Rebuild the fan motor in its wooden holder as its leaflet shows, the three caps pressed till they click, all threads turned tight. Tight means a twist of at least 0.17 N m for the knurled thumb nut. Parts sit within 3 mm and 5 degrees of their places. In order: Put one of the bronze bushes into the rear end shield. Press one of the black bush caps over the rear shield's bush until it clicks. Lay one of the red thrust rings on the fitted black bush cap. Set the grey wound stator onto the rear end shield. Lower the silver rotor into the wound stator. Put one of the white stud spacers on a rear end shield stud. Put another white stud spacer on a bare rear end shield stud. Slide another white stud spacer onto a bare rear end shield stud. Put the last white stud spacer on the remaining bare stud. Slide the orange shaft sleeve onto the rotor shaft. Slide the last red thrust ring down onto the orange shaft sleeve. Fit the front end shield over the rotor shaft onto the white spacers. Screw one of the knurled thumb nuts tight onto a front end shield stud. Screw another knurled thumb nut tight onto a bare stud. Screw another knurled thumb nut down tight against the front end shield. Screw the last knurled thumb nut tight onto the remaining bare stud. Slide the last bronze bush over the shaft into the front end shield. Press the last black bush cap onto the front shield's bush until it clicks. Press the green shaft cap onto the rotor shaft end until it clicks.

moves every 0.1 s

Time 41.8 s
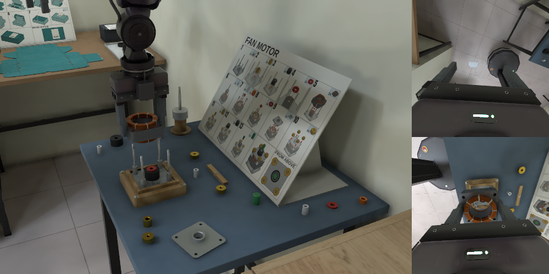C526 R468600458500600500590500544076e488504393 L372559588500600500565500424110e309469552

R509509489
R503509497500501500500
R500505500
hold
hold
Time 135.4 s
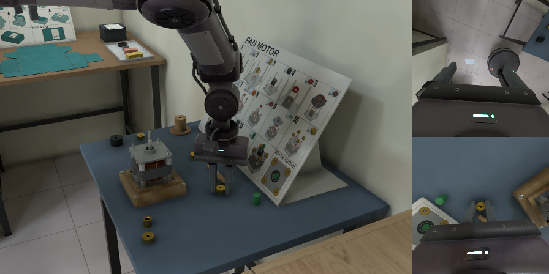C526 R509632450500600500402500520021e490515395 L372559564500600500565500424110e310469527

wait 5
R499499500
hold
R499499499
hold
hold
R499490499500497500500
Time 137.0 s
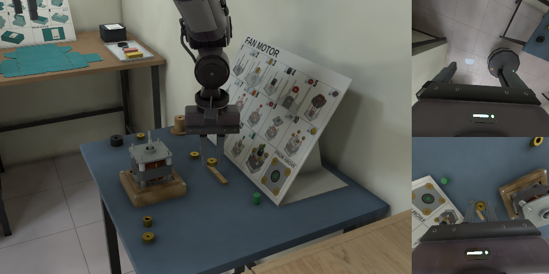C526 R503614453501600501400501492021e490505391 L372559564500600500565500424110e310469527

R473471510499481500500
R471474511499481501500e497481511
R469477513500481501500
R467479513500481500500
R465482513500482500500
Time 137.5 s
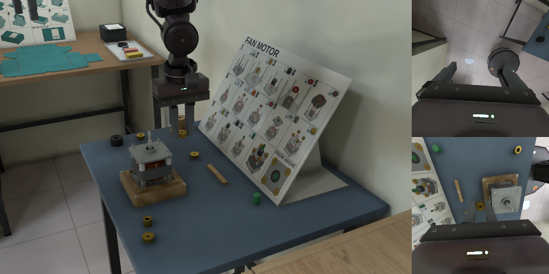C526 R486601460500600500410500457021e489496394 L372559564500600500565500424110e310469527

R465486513500482500500
R471495511500484500500
R478504508500488501500
R487511505500491501500
R495514501501493500500
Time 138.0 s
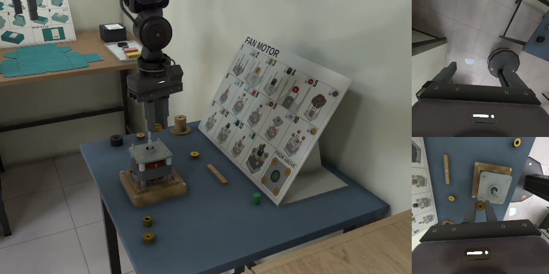C526 R474602466500600500423500436021e487495403 L372559564500600500565500424110e310469527

R499510499
hold
hold
hold
R500502498
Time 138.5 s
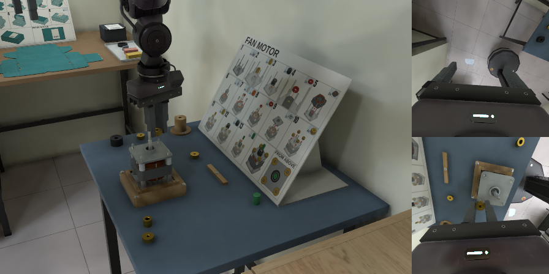C526 R474604466500600500424500435021e488496403 L372559564500600500565500424110e310469527

R500505497
R500505497
R500504498500500500500
R500505499
R499507498
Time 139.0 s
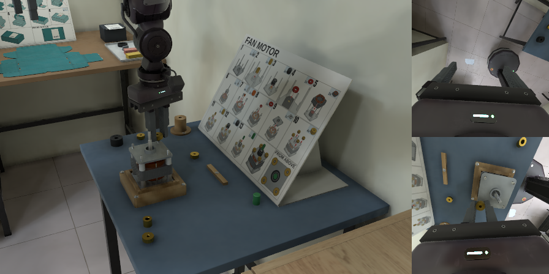C526 R474607465500600500424500435021e488497404 L372559564500600500565500424110e310469527

hold
R499501499
hold
hold
R499500498500522500500
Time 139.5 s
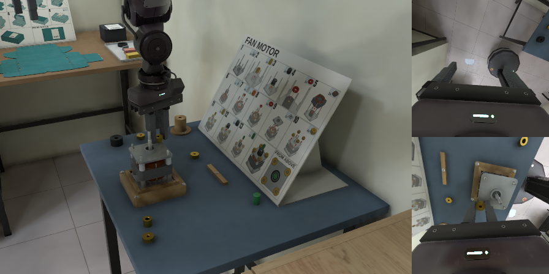C526 R474608465501600500421501438021e488498404 L372559564500600500565500424110e310469527

R499500498500544500500
R499500498500552501500e502511497
R499500498500552501500
R499500498500553500500
R500500499500552500500
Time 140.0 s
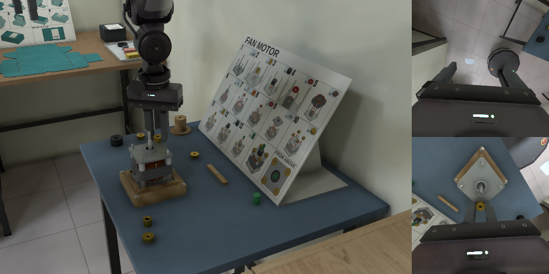C526 R474608465500600500405500531021e489504401 L372559564500600500565500424110e310469527

R500500499500552500500
R500500498500552500500e501511497
R500500498501552500500
R500500498500552500500
R501500498500552500500e500509500
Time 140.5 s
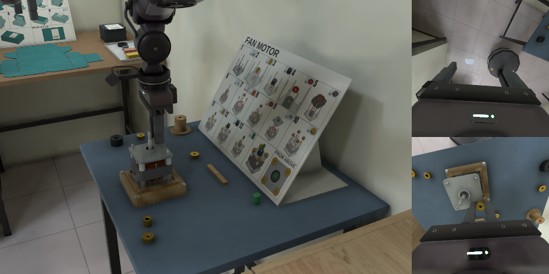C526 R473608465500600500474500597021e490510399 L372559564500600500565500424110e310470527

R501500498500553500500
R500500498500553500500
R500500498500552500500e500502500
R500500497500552500500e500496502
R500500497500552500500
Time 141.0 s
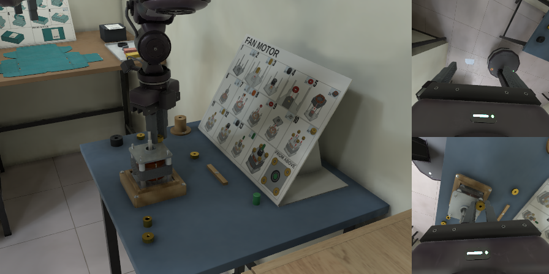C526 R474608466500600500567500574021e490513398 L372559564500600500565500424110e310470527

R500500497500552500500e499503503
R500500497500552500500e499500504
R500501497500552500500
R499500497500552500500e500499502
R499500497500552500500e500497503
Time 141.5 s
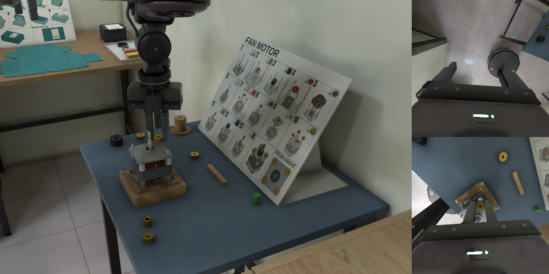C526 R474608466500600501599500484021e490513398 L372559564500600500565500424110e310469527

R499500497500552501500
R499500497500552501500
R499500497500548500510e499507502
R498500497499530500506
hold
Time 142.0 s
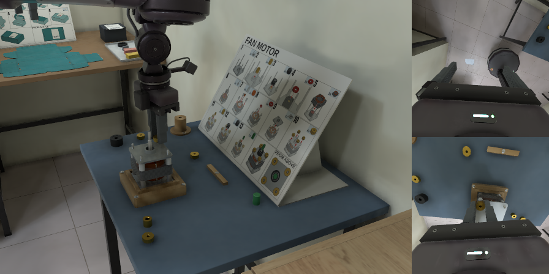C526 R474608466501600500560499420021e489516397 L372559564500600500565500424110e310469527

R498500497500501501500
hold
hold
hold
hold
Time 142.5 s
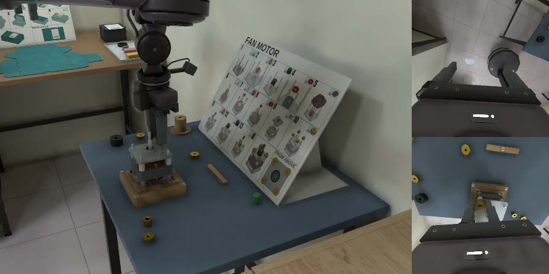C526 R474608465500600500560500420027e490516397 L372559564500600500565500424110e310469527

hold
R500500499500478500500
R500500498500456500500
R500499498500449500500e500489505
R500499499500449500500
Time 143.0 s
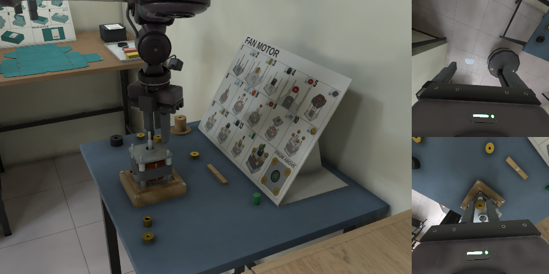C526 R474608465500600500595500470027e490514398 L372559564500600500565500424110e310469527

R500499499500449500500
R500499498500449500500
R499499499501449500500e500489504
R499499498500449500500
R500499498500449500500
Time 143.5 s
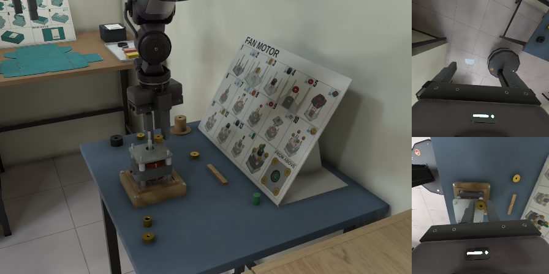C526 R474608465500600500578500562027e489508400 L372559564500600500565500424110e310469527

R500500499500448500500
R500499499500448500500e498489507
R500499498500449500500
R500499499501449500500
R500499499501449500500e497487507
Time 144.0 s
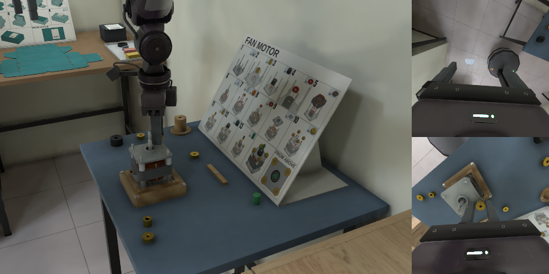C526 R474608465500600500491500600027e489503402 L372559564500600500565500424110e310469527

R500500498500449500500
R499499499500449500500
R499499499500449500500
R500499498500449500500
R500499498500449500500e499496503
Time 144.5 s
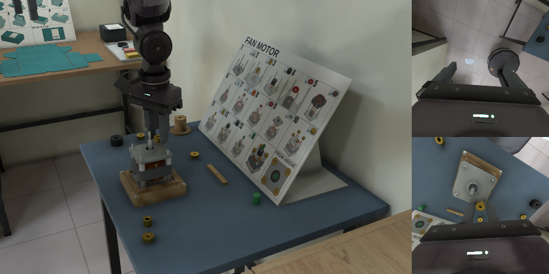C526 R474608465500600500413500549027e487496405 L372559564500600500565500424110e310469527

R500499499501448500500
R500500499501448500500e500501501
R500500498500449500500e500502501
R500500498500449500500e500503501
R500499499500449500500
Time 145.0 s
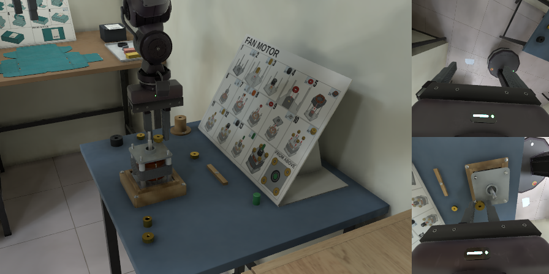C526 R474608465500600500411500454027e487496405 L372559564500600500565500424110e310469527

R500499499500449500500e500500501
R500499499500448500500
R500500498500448500500
R500499498500452500500
R500499498500471500500
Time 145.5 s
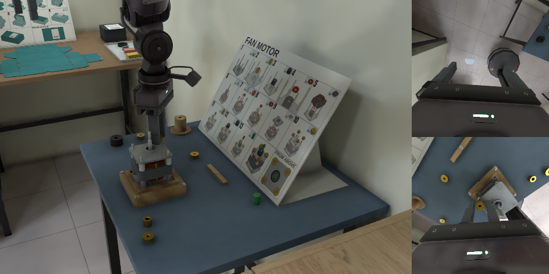C526 R474608465500600500483500402027e486493407 L372559564500600500565500424110e310469527

R499499499500490500500
hold
R500499499500500500473
hold
hold
R500500498
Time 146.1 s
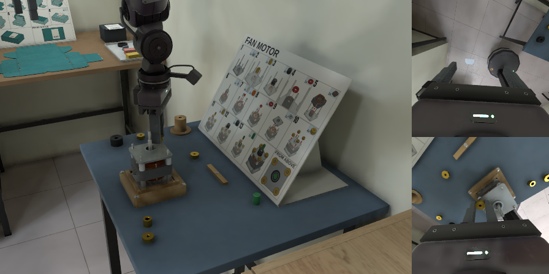C526 R474608466500600500486500401021e485492408 L372559564500600500565500424110e310469527

hold
hold
R500500498500504500500
R500500498500522500500
R500500498500541500500
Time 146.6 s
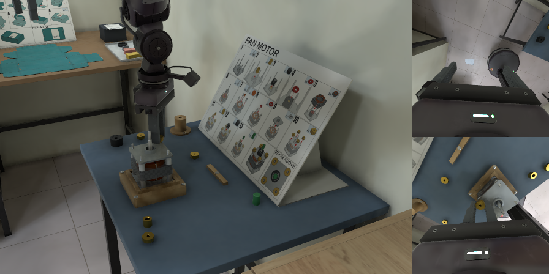C526 R474608466500600500464500407021e486493407 L372559564500600500565500424110e310469527

R500500498500550500500
R500500497500551500500
R500500497500551500500
R500500497500552500500
R499500497500552500500
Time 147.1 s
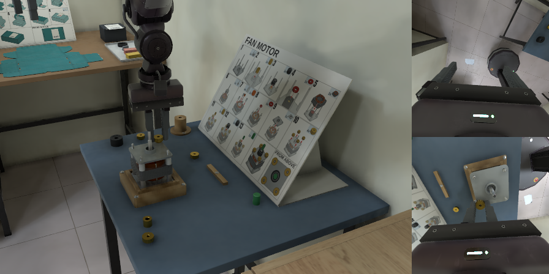C526 R474608466500600500402500478021e488501403 L372559564500600500565500424110e310469527

R499500497500551500500e501510499
R499500497500551500500
R499500497500551500500
R499500497500551500500
R499500497499551500500
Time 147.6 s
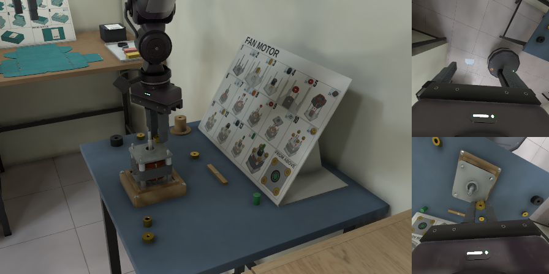C526 R474608466500600501427500569021e489507400 L372559564500600500565500424110e310469527

R499500497499552500500e500509501
R498500497500552500500
R498500497500551500500
R498500497500551501500
R498500497500551501500
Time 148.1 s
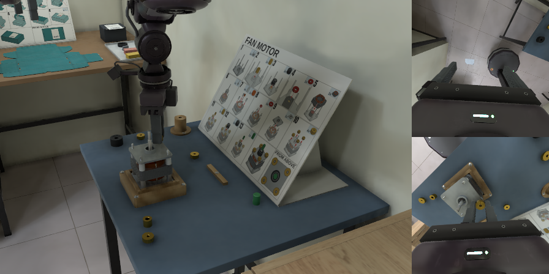C526 R474608465500600500517500599021e490512398 L372559564500600500565500424110e310469527

R498500498500551501500e500500501
R498500498500551500500e499496504
R499500498500551500500 Le504498502
R499500498500551500500e500498502
R499500498500552500500
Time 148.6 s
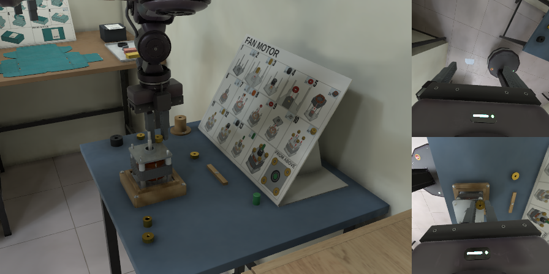C526 R474608465500600500591500541021e490513398 L372559564500600500565500424110e310470527

R499500498500551500500e499504503
R499500498500551500500e499499504
R500500498500552500500e500496502
R500500498500552500500
R500500498500551500500
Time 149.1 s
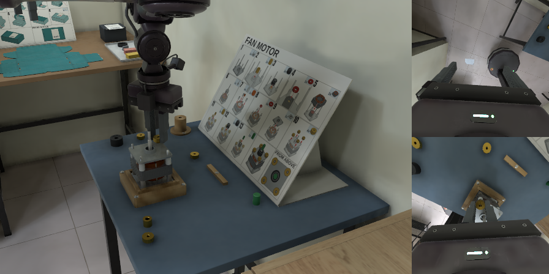C526 R474608465500600500584500446021e490514398 L372559564500600500565500424110e310470527

R500500498500547500510
R500500498500530500506
hold
hold
R500500499501500500500
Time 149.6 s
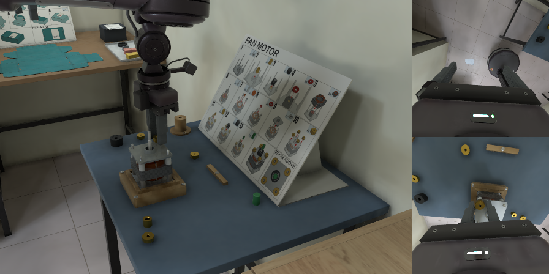C526 R474608465500600499560499420027e489517397 L372559564500600500565500424110e310469527

hold
R500499499
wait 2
R499499499500478500500e500493503
R500499499500456500500
R500499499500449500500
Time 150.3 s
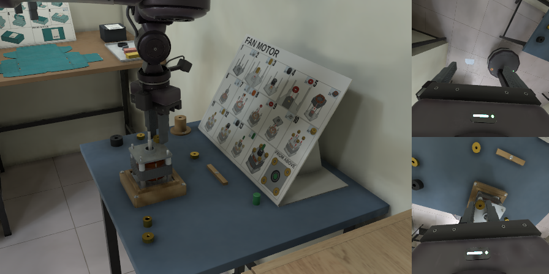C526 R474608465500600500582500443027e490514398 L372559564500600500565500424110e310469527

R500500498500449500500e500490504
R499500498500449500500
R500499499500448500500
R500499499500448500500
R500499499500449500500e500489505
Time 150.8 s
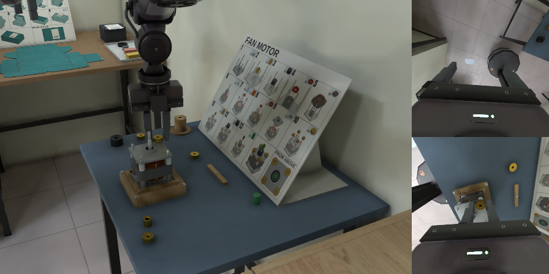C526 R474608465500600500593500537027e490510399 L372559564500600500565500424110e310470527

R499499499500449500500
R500500498500449500500
R500500498500449500500e498488507
R500499499501448500500
R500499499501449500500
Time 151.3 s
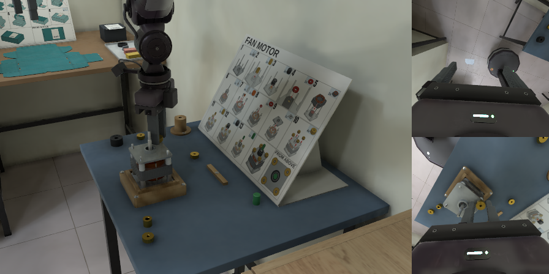C526 R474608465500600500530500595027e489503402 L372559564500600500565500424110e310469527

R500500498500449500500
R500499498500449500500e497489507
R500499499500448500500
R499499499500448500500e496487508
R499500498500449500500
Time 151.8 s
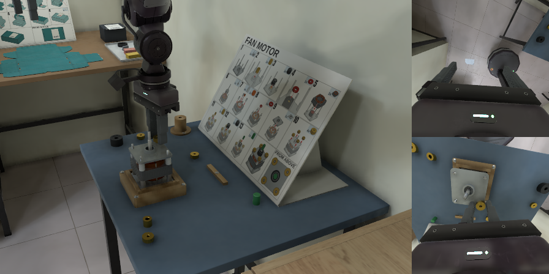C526 R474608465500600499430500571027e487497405 L372559564500600500565500424110e310469527

R500499498501449500500e499498502
R500499499501449500500
R500500498500449500500e500502502
R500500499500449500500
R500500499500449500500e500502501
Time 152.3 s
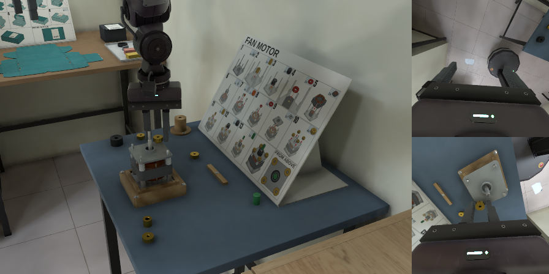C526 R474608465500600500402500482027e487495406 L372559564500600500565500424110e310469527

R500499499500448500500e500502501
R500499498500449500500e500503501
R500499498500449500500
R500500498500449500500e500502501
R500499499500452500500
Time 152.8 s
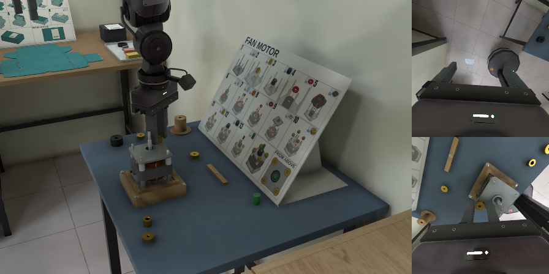C526 R474608465500600500460500408027e487496405 L372559564500600500565500424110e310469527

R500500498500470500500
hold
hold
R500499499500500500473
hold
hold
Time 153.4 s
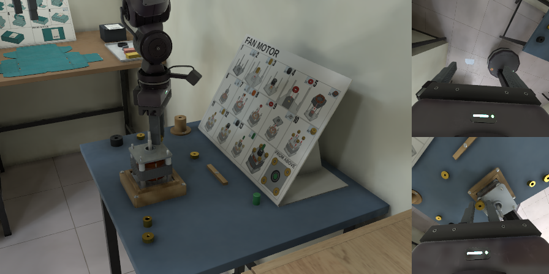C526 R474608465500600500486500401027e487495406 L372559564500600500565500424110e310469527

hold
hold
hold
R499500498500504500500
R499500498500522500500
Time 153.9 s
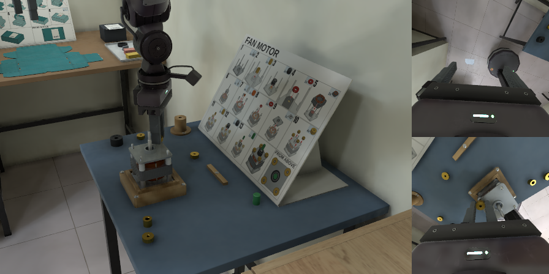C526 R474608465500600500479500402021e487495406 L372559564500600500565500424110e310469527

R499500498500541500500
R499500498500549500500
R499500498501551500500
R499500498501552500500
R499500498500552500500
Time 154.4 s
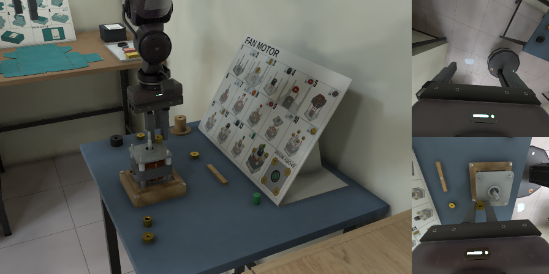C526 R474608465501600500408500460021e488502403 L372559564500600500565500424110e310469527

R500500498500551501500
R500500498501551501500e501509497
R500500498500551500500
R500500498500551500500
R500500498500551500500
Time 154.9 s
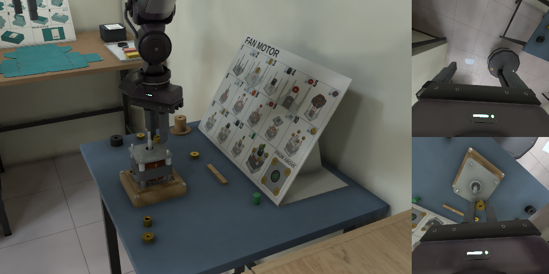C526 R474608465500600500415500553021e489507400 L372559564500600500565500424110e310469527

R500500498500552500500
R500500498500552500500
R500500498500551500500e500508499
R500500498500551500500
R500500498500551500500e500505499
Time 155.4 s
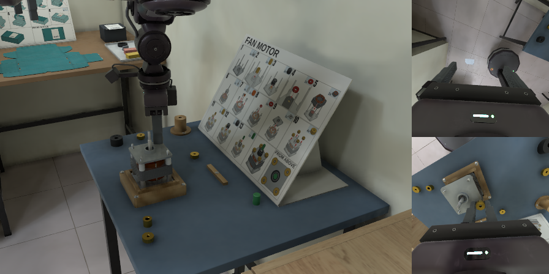C526 R474608465500600500488500599021e490513398 L372559564500600500565500424110e310469527

R500500498500551500500e500498501
R500500498500552500500
R500500498500552500500e500499501
R500500498500551500500e500497503 Le504497502
R500500498500551500500
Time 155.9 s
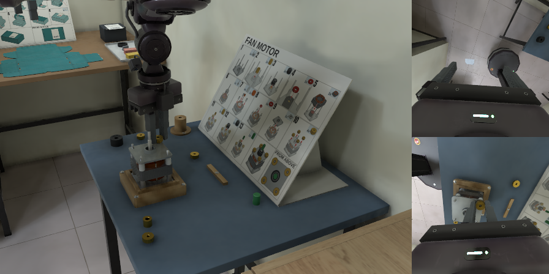C526 R474608466500600500582500558021e490513398 L372559564500600500565500424110e310469527

R500500498500552500500e499501503
R500500497500551500500e500497502
R500500498500551500500
R499500497500551500500e500499501
R499500497500551500500
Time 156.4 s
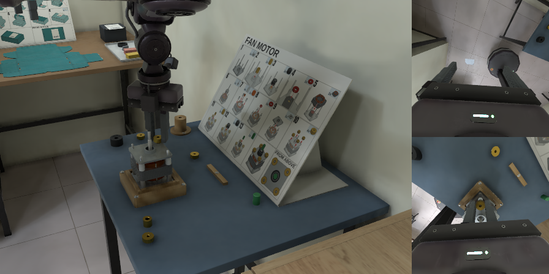C526 R474608466500600500593500464021e490513398 L372559564500600500565500424110e310469527

R499500498500551500500e499505503
R499500498500548501510
R499500498500530501506
hold
R499499498500501500500
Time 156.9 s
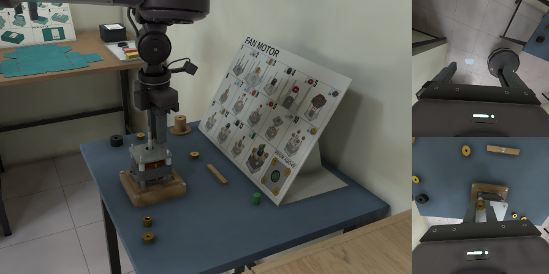C526 R474608465500600500560500420027e490516397 L372559564500600500565500424110e310469527

hold
hold
R500500499
hold
hold
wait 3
